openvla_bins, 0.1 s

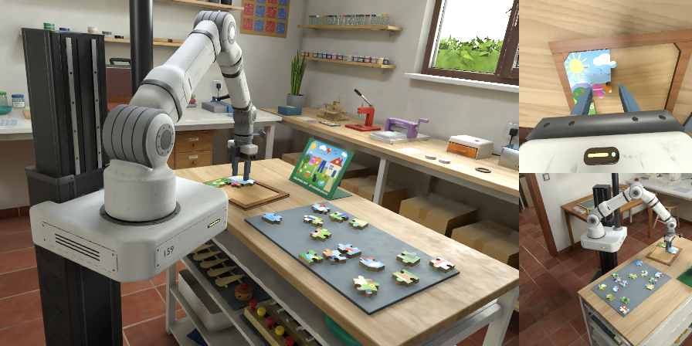R -69 7 1417, -8 95 32, 71 28 -64, 50. Base. Camera 507, 8 -95 -31

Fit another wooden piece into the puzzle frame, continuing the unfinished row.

139 131 113 128 125 127 115 128 128 128
